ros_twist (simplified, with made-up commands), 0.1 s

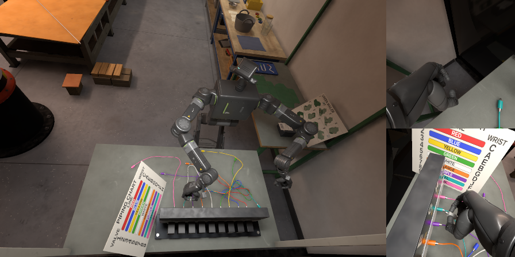R 633 -298 997, 42 15 -90, -19 -95 -24, 2, tips 16 34 107, 18 56 110, 6 46 62, -11 43 56, -22 42 51. L 546 306 963, 31 -20 -93, -25 -96 12, 14, tips 17 -27 106, 17 -68 108, 6 -44 74, -10 -41 66, -21 -39 60. Base. Camera 862 -453 2057, -56 14 -81, 3 99 15

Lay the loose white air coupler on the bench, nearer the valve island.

right_twist: {linear: {x: -0.090, y: -0.023, z: -0.040}, angular: {x: -0.12, y: 0.00, z: 0.44}}
right_gripper: {position: 0.000}
right_thumb: {thumb_x: 0.000, thumb_y: 0.000, thumb_z: 0.000}
right_index: {index_x: 0.000, index_y: 0.000, index_z: 0.000}
right_middle: {middle_x: 0.000, middle_y: 0.000, middle_z: 0.000}
right_ring: {ring_x: 0.000, ring_y: 0.000, ring_z: 0.000}
right_little: {little_x: 0.000, little_y: 0.000, little_z: 0.000}
left_twist: {linear: {x: 0.000, y: 0.000, z: 0.000}, angular: {x: 0.00, y: 0.00, z: 0.00}}
left_gripper: {position: 0.014}
left_thumb: {thumb_x: 0.000, thumb_y: 0.000, thumb_z: 0.000}
left_index: {index_x: 0.000, index_y: 0.000, index_z: 0.000}
left_middle: {middle_x: 0.000, middle_y: 0.000, middle_z: 0.000}
left_ring: {ring_x: 0.000, ring_y: 0.000, ring_z: 0.000}
left_little: {little_x: 0.000, little_y: 0.000, little_z: 0.000}
cmd_vel: {linear: {x: 0.000, y: 0.000}, angular: {z: 0.00}}
